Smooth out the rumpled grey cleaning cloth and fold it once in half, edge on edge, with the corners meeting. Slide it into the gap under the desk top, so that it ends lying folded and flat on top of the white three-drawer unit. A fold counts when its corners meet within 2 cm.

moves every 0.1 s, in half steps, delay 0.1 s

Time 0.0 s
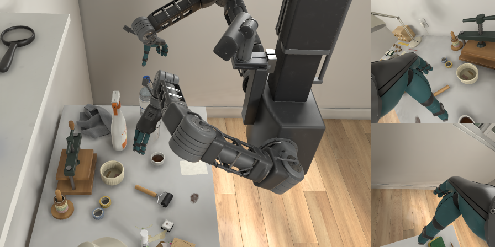C545 R479767612491600499554506584096t515488623i521606624m504606625r487607622e551693622 L480773500498600505547496588096t515512623i521394624m504394625r487393622e517702436

hold
Lm500502500
Li498500500m500519499r500511501
Li496500500m500544485r500542494
Li495500500m502555462r502563467
Lm502540457r503550448
Li498500500m502517470r502522456
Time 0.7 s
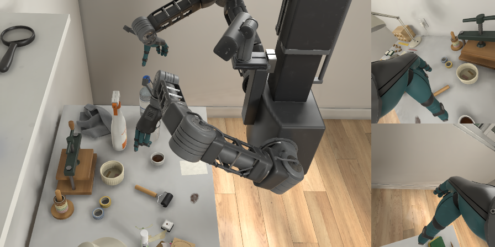C545 R479767612491600499554506584096t515488623i521606624m504606625r487607622e551693622 L480773500498600505547496588073t515512623i516395624m505453591r489457590e517702436

Lm501504487r501502478
Lm500501494r500500492
Lm500500495
Rm500498500
Ri498500500m500481499r500489501
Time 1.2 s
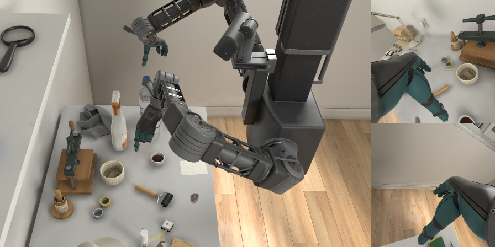C545 R479767612491600499554506584096t515488623i521606624m504606625r487607622e551693622 L480773500498600505547496588072t515512623i515395624m506456574r490460566e517702436

Ri496500500m500456485r500458494
Ri495500500m502445462r502437467
Rm502460457r503450448
Ri498500500m502483470r502479458
Rr501496480
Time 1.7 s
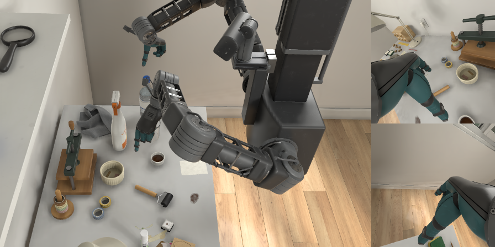C545 R479767612491600499554506584071t515488623i516604624m506544582r490540575e551693622 L480773500498600505547496588072t515512623i515394624m506456574r490460566e517702436

Rm500499494r500499493
Rt500501500i500499500m500500495r500500495
R499498502t500512501i500489501r500501496
R500494506t500515501i500487501
R500486515t500515501i500485501
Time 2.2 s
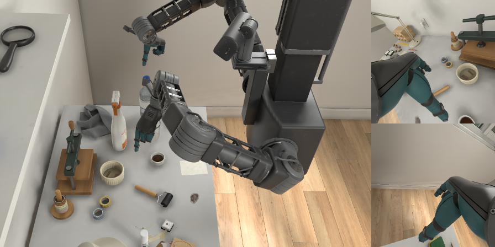C545 R479766613491600499554506584056t515498624i516595625m506544574r490540566e552693622 L480773500498600505547496588072t515512623i515394624m506456574r490460566e517702436

R500480521t500513500i500486500
R498474527t500514500i500487500
R499468531t500513500i500488500
R498466535t500511500i500489500
R498466535t500508500i500495500
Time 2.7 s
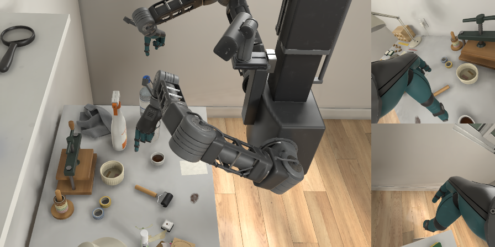C545 R479759620491600498554507584026t515518624i516575625m506544574r490540566e555692624 L480773500498600505547496588072t515512623i515394624m506456574r490460566e517702436

R499468533t500501500i500496500
R498472527t500502500i499498500
R498480520t500505499i500492499m500500499r500500499
R500486515t500501500i500499500m501500500r500500501
R500492508t501508499i501492499m500500499r500500499
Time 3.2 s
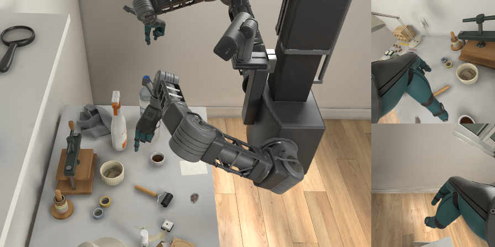C545 R479752627491600498554506584017t515524624i515568625m506543574r490540566e558692625 L480773500498600505547496588072t515512623i515394624m506456574r490460566e517702436

R499496504t500499500i500503500m500500501r500500501
hold
R500500500
hold
hold
R501504498497502503500
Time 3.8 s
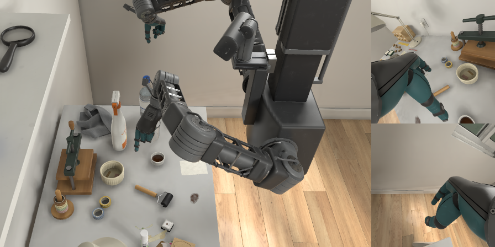C545 R479752627491600499554506584019t515523624i516571625m506543575r490540567e558692625 L480773500498600505547496588072t515512623i515394624m506456574r490460566e517702436

R499508498492506506500
R497510497485508510500r500500499e512506510
R494514492479512515500e517506511
R493516489473516519500e522510517
R489516486466522523500e525514520
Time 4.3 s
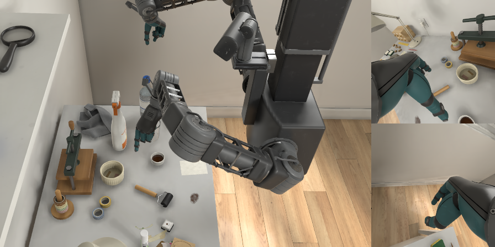C545 R477755625479597485560525576019t515523624i516571625m506543575r490540566e561694628 L480773500498600505547496588072t515512623i515394624m506456574r490460566e517702436

R484514483459528527500e529518523
R480512477454532530500e532524526
R473506473449536531500e533530529
R467498471442542533500e533534529
R459486471434548533500e535538529
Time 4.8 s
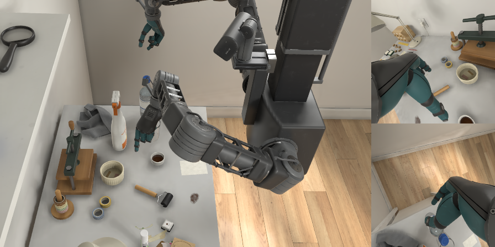C545 R470756618445572459564569534019t515523624i516571625m506543575r490540566e569701634 L480773500498600505547496588072t515512623i515394624m506456574r490460566e517702436

R454474474428554531500e533544531
R448460478421558529500e533552531
R443450487413562526500e529556529
R439442501406566520500e525562528
R439438515400566514500e519566527
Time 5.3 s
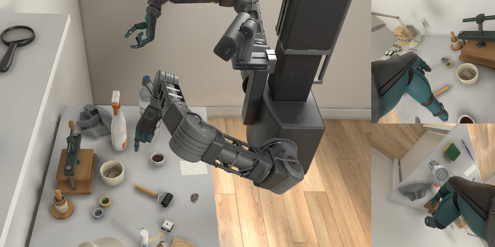C545 R454743614409522465539574444019t515523624i516571625m506543575r490540566e577714642 L480773500498600505547496588072t515512623i515394624m506456574r490460566e517702436

R441440530395564509500e512572524
R441448545389562502500e504574520
R442460554383560494500e495572515
R443480558379556487500e490574512
R444502556377550480500e479572508
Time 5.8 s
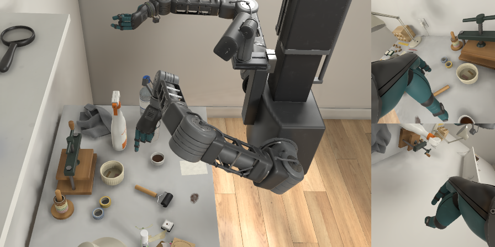C545 R439731629401510510488483402019t515523624i516571625m506543575r490540566e577732647 L480773500498600505547496588072t515512623i515394624m506456574r490460566e517702436

R443524546376542474500e470568504
R444544527378536468500e461564497
R444564504380530462500e456562495
R446576478384524455500e447552490
R450582452391518451500e444544485
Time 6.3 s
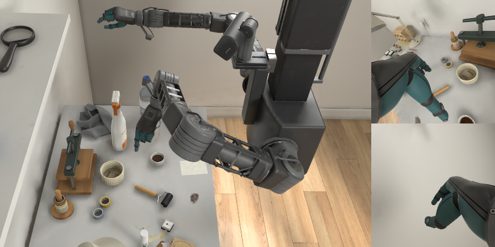C545 R425746634416554503447419477019t515523624i516571625m506543575r490540566e567748646 L480773500498600505547496588072t515512623i515394624m506456574r490460566e517702436

R457578435401514448500
R467576442422514448500
R479566465450512450500
R491558487472506454500e460532480
R500552492480498456500e464534479
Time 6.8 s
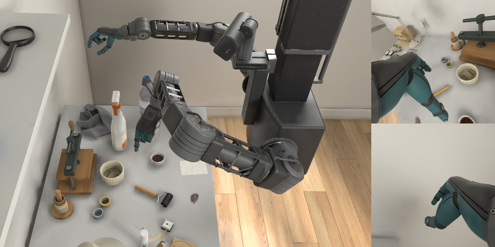C545 R419766621445578469417453530019t515523624i516571625m506543575r490540566e553757641 L480773500498600505547496588072t515512623i515394624m506456574r490460566e517702436

R510554486481492459500e468532480
R517546478482486461500e471530479
R523546473483482466500e475528480
R525548478483478472500e478528481
R526554491486478477500e485534481
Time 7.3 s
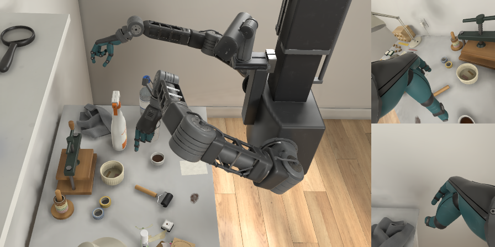C545 R425780615479584450403489522019t515523624i516571625m506543575r490540566e546765635 L480773500498600505547496588072t515512623i515394624m506456574r490460566e517702436

R524554503488480484500e489536482
R521550508490484491500e496534484
R518544510492486493500e498526487
R516538509493488496500e499522489
R512528508495492496500e500518492
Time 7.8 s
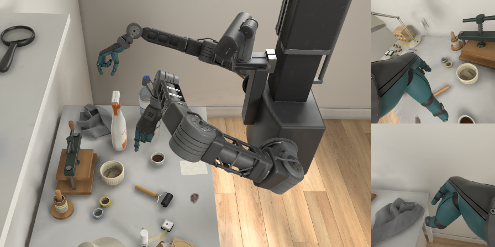C545 R431792616494580440400499508019t515523624i516571625m506543575r490540566e545773631 L480773500498600505547496588072t515512623i515394624m506456574r490460566e517702436

R510520503496494499500
R506510502
hold
hold
hold
hold
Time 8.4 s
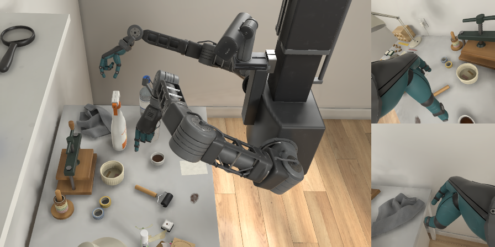C545 R432795616496579439400500505019t515523624i516571625m506543575r490540566e545775631 L480773500498600505547496588072t515512623i515394624m506456574r490460566e517702436

L505504506505498497500
L511512512511496493500
L519520520518494489500
L529526527525490485500
L539528539533486479500
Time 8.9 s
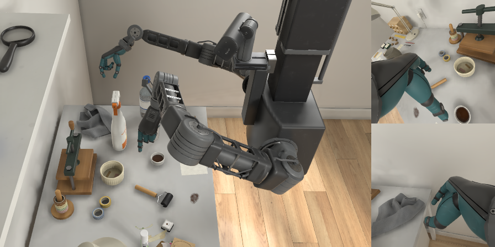C545 R432795616496579439400500505019t515523624i516571625m506543575r490540566e545775631 L484777504505598518542481589072t515512623i515394624m506456574r490460566e515706434

L547528545541482473500e485536473
L555524554547476468500e486540469
R500502500 L560514559551468461500
L562502564553462453500
L562484566555456448500
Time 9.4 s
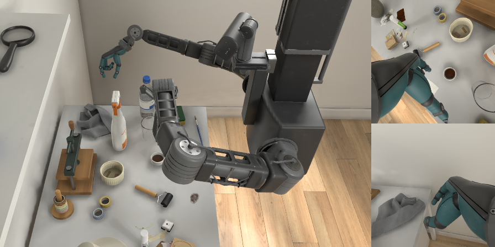C545 R432795616496579439400500505019t515523624i516571625m506543575r490540566e545775631 L499781521523576561507436577072t515512623i515394624m506456574r490460566e511718425

L558466565556448439500
L545448559556442431500
L529432550552438422500
L508416536551436413500
L484406520547432405500e519594443
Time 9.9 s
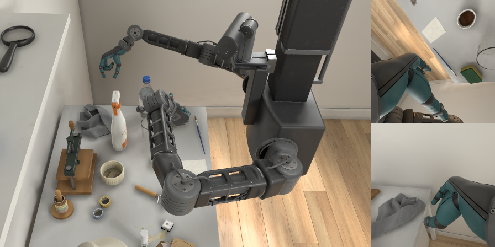C545 R432795616496579439400500505019t515523624i516571625m506543575r490540566e545775631 L509764537509523597430432523072t515512623i515394624m506456574r490460566e512738412

L459398498545432399500e528594441
L437394475544432392500e539592439
L417398450542434387500e547582439
L403412425540438385500e556576439
L395434404543444383500e564572440
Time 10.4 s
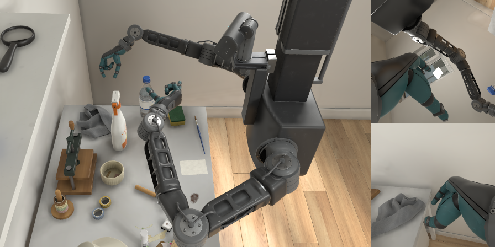C545 R432795616496579439400500505019t515523624i516571625m506543575r490540566e545775631 L489737528457503590413525458072t515512623i515394624m506456574r490460566e522760396

L396456388543448383500e569566443
L399482376545454384500e572556446
L408504368546458388500
L421524366546460393500
L439540369545462397500e577530458
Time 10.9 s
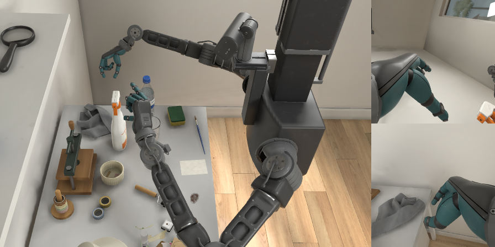C545 R432795616496579439400500505019t515523624i516571625m506543575r490540566e545775631 L464734495438529573502593464072t515512623i515394624m506456574r490460566e541772381

L453554376544462402500e575518460
L468560384543462411500e569508464
L483566395541464418500e566502467
L497566405537466425500e561494470
L509566415531466430500e554488474
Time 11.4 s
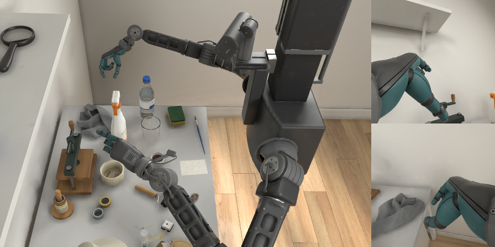C545 R432795616496579439400500505019t515523624i516571625m506543575r490540566e545775631 L457751465448549570576565511072t515512623i515394624m506456574r490460566e559773371

L515562427527468437500e546484478
L521556437522470446500e541482481
L524550449518472453500e534482483
L525544457516476459500e527482487
L525538466512480466500e522484490
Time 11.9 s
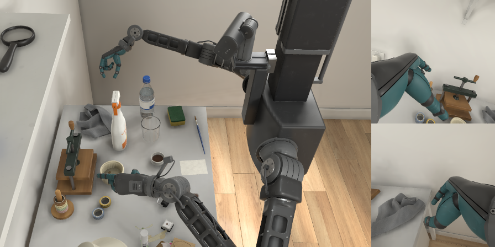C545 R432795616496579439400500505019t515523624i516571625m506543575r490540566e545775631 L463766449455558568589517543072t515512623i515394624m506456574r490460566e570768366

L523530473508484473500e517486492
L516522480506486479500
L512514487504490487500
L506508493500496492500
hold
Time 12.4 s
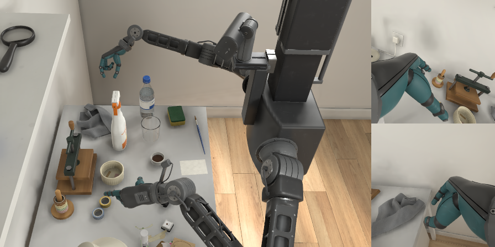C545 R432795616496579439400500505019t515523624i516571625m506543575r490540566e545775631 L467772444458562567585500553072t515512623i515394624m506456574r490460566e573765365

L500500500500500500500
hold
hold
B502500500
B512500500
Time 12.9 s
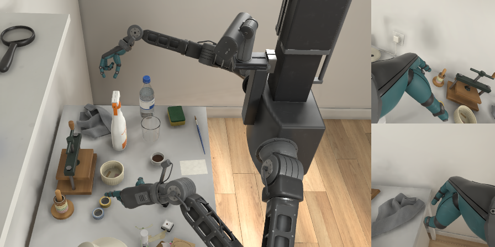C545 R432795616496579439400500505019t515523624i516571625m506543575r490540566e545775631 L467772444458562567585500553072t515512623i515394624m506456574r490460566e573765365

B528500499
B542500499
B548500499
B545500499
B533500500
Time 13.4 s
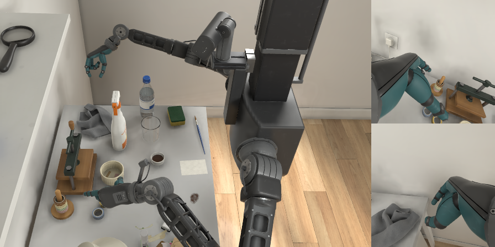C545 R411795616496579439400499506019t515523624i516571625m506543575r490540566e525775630 L446771444458561567585500553072t515512623i515394624m506456574r490460566e552765364

B516500500
hold
hold
hold
hold
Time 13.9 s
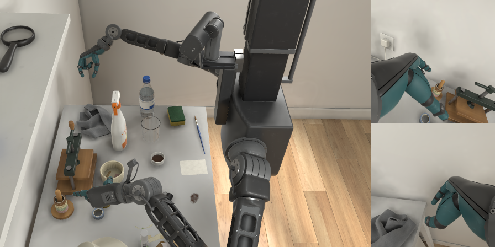C545 R409796616496579439400500506019t515523624i516571625m506543575r490540566e521775630 L443772444459562567585500553072t515512623i515394624m506456574r490460566e548765364

hold
hold
R501502496
R500506492500498500500
R500510485
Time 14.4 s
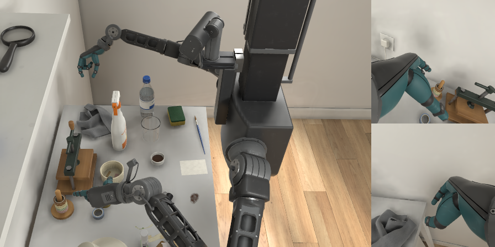C545 R408796615497579439400500505019t515523624i516571625m506543575r490540566e521775630 L443772444458562567585500553072t515512623i515394624m506456574r490460566e548765364

R500514479500498500500
R499518475502496501500
R500522471502494501500
R499522468
R499522468501496498500
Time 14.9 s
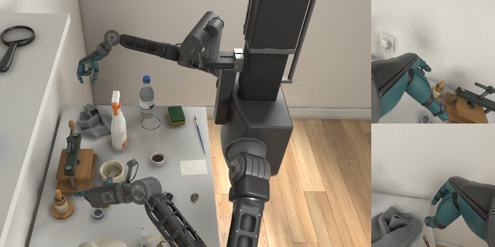C545 R408801608498579439400499502019t515523624i516571625m506543575r490540566e521778629 L443772444458562567585500553072t515512623i515394624m506456574r490460566e548765364

R500520471502494499500
R501520469502494501500
R499520468500496500500
R501522469500496500500
R500522471502494501500
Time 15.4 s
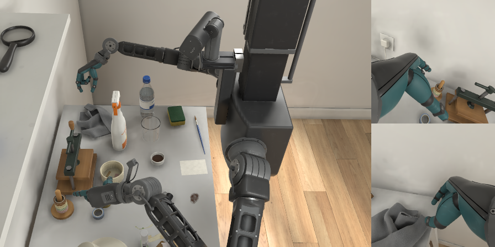C545 R408806600502580440400500497019t515523624i516571625m506543575r490540566e520781627 L443772444458562567585500553072t515512623i515394624m506456574r490460566e548765364

R500522471
R498518472500496500500
R499514475500496500500
R499510483
R501508490
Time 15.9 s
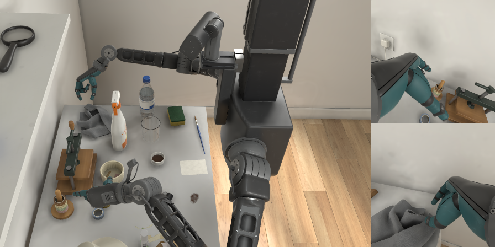C545 R408811593504581441400500493019t515523624i516571625m506543575r490540566e519783624 L443772444458562567585500553072t515512623i515394624m506456574r490460566e548765364

R501504496
hold
hold
R499504498
R499510496
R502518494
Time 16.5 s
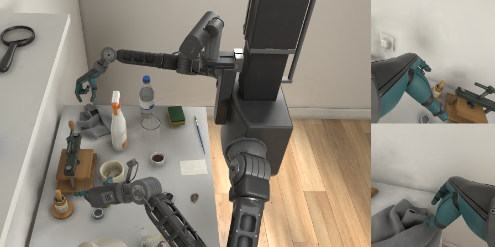C545 R408813592504581441400500493019t515523624i516571625m506543575r490540566e519784624 L443772444458562567585500553072t515512623i515394624m506456574r490460566e548765364

R502522494
R500526494
R500528494
R501526496
R501522498
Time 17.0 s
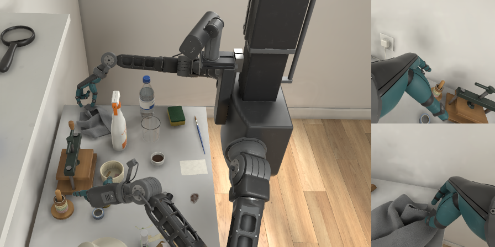C545 R408819591504581441400500493019t515523624i516571625m506543575r490540566e520786623 L443772444458562567585500553072t515512623i515394624m506456574r490460566e548765364

R500514500
R500510500
hold
hold
hold
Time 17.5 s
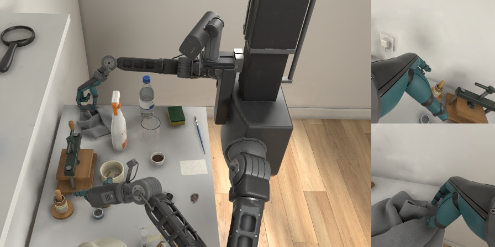C545 R408822591504581441400500494019t515523624i516571625m506543575r490540566e520787622 L443772444458562567585500553072t515512623i515394624m506456574r490460566e548765364

Rt500504500i500497500
hold
Ri500497500
Rt500503500i500497500
Rt500503500i500497500
Ri499497500
Rt499503500i499497500
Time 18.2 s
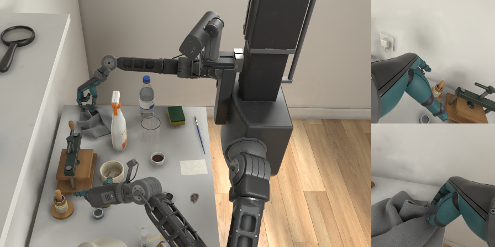C545 R408822591504581441400500494011t515528624i516566625m506543575r490540566e520787622 L443772444459562567585500553072t515512623i515394624m506456574r490460566e548765364

Rt500503500i500496500
Rt500503500
Rt500503500i500496500
Rt500503500i500496500
Rt500503500i501496500
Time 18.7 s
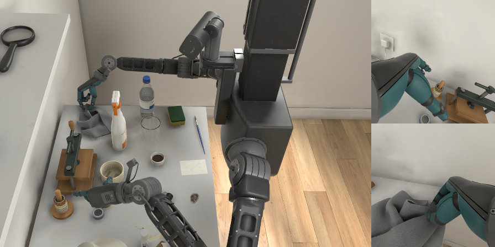C545 R408822591504581441400500494005t515533624i515561625m506543575r490540566e520787622 L443772444459562567585500553072t515512623i515394624m506456574r490460566e548765364

Rt500504500i501496500
Ri501496500
Rt500504500i500496500
Rt500504500i500496500
Ri500495500
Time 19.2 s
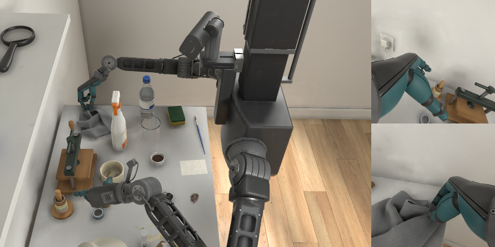C545 R408822591504581441400500494000t515537624i516556626m506543575r490540566e520787622 L443772444458562567585500553072t515512623i515394624m506456574r490460566e548765364

Rt500505500i501495500
Rt500506500i501494499
Rt500507500i501493498
Rt500510497i501490497
Rt502524490i504476490m500500497r500500498
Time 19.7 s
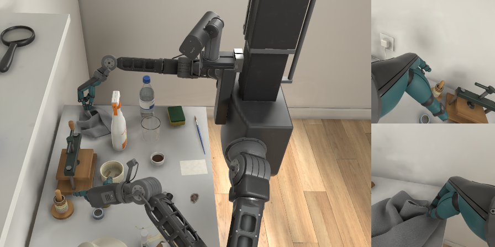C545 R408822591504581441400500494000t515538626i516554626m506543575r490540566e520787622 L443772444458562567585500553072t515512623i515394624m506456574r490460566e548765364

Rt504536481i507464480r500500497
Rt505540478i508462477m500500497r500500497
Rm500500497r500500497
Rm500500497r500500497
Rm500500497r500500497
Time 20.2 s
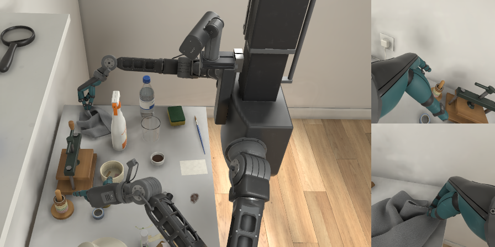C545 R408822591504581441400500494000t515539625i517552626m506544570r490540561e520787622 L443772444458562567585500553072t515512623i515394624m506456574r490460566e548765364

Rm500500497r500501497
Rm500500497r500501497
R500498500m500500497
R500492500m500500497r500501498
R501482502
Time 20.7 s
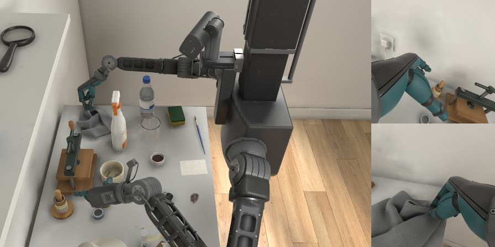C545 R408821591504581441400500494000t515539625i517552626m506544565r490541557e520787622 L443772444459562567585500553072t515512623i515394624m506456574r490460566e548765364

R501468504m500501498r500501499
R503452505r500501499
R505438506m500501499
R505426510496502499500e502470521
R505416512494506500500
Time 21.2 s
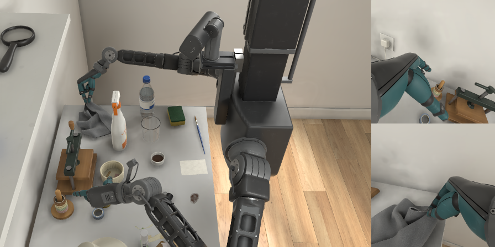C545 R409807592503580440400500494000t515539625i517552626m506545563r490543556e521782626 L443772444459562567585500553072t515512623i515394624m506456574r490460566e548765364

R506410514492508500500
R508406515490510499500
R508402515490510499500
R508402517490510499500t505539479
R508402517489510501500
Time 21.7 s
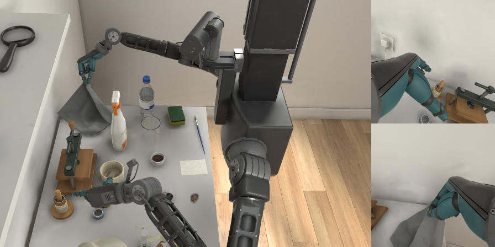C545 R411781596498575434400500503000t515539625i517552626m506545563r490543556e522774631 L443772444459562567585500553072t515512623i515394624m506456574r490460566e548765364

R509404519489510501500
R510408528490508499500
R513416539490506499500
R516424551492504500500
R519432564494502500500i508462477
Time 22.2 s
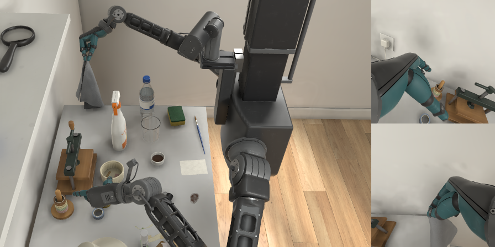C545 R414758605493568427401500510000t515539625i517552626m506545563r490543556e522767634 L443772444458562567585500553072t515512623i515394624m506456574r490460566e548765364

R519436570493500502500
R517446563494500500500
R516456553496500501500
R511468539496500501500
R507482525
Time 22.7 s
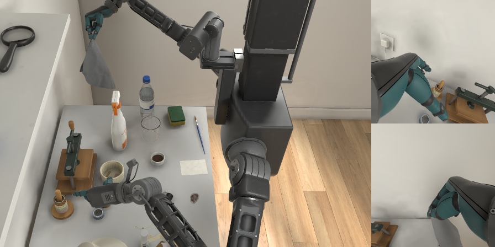C545 R419744620492564424401500510000t515539625i517552626m506545563r490543556e521761635 L443772444458562567585500553072t515512623i515394624m506456574r490460566e548765364

R502492509
hold
hold
R500500500
hold
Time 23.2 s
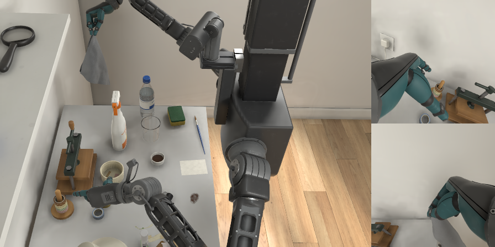C545 R419743621492564424401500510000t515539625i517552626m506545563r490543556e521761635 L443772444459562567585500553072t515512623i515394624m506456574r490460566e548765364

hold
hold
hold
hold
hold
